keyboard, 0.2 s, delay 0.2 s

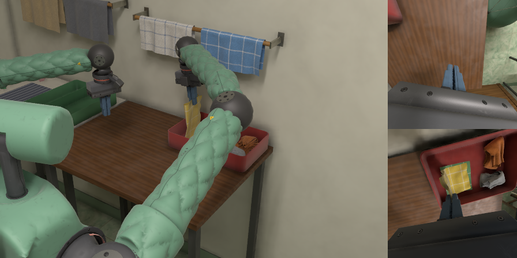R 9 729 1544, 12 99 -8, 82 -14 -55, 2. L -304 722 1431, 0 100 -1, -81 0 -59, 2. Camera 903, 1 48 88, 100 -2 0

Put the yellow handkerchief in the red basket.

R> a9 f12 w7 i1 j1 L> z4
